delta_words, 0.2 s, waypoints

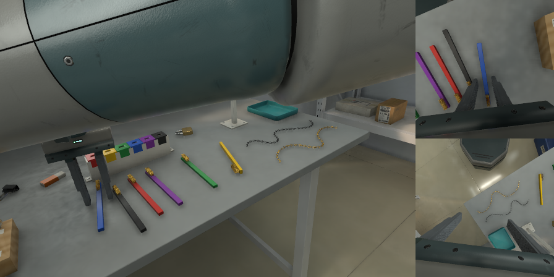R 355 107 745, 0 100 0, -99 0 11, 128. L -287 351 481, 0 100 0, -92 0 -39, 38. Camera 369, -4 42 90, 100 9 0

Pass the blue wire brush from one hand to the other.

R right 0 tipaway 0 L down 5 tipaway 0
